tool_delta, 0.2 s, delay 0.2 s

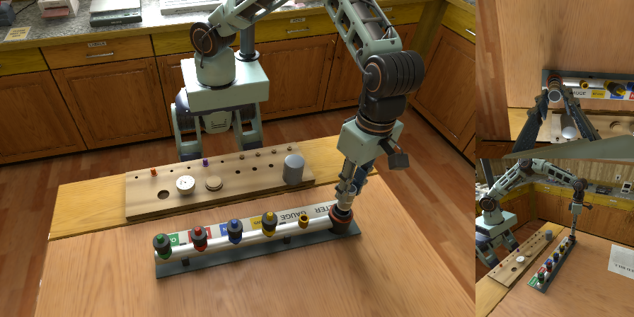R 232 547 443, 0 100 0, -86 0 -52, 29. Base. Camera 694, -1 71 70, 100 2 0

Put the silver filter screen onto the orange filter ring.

R500500522500500500496
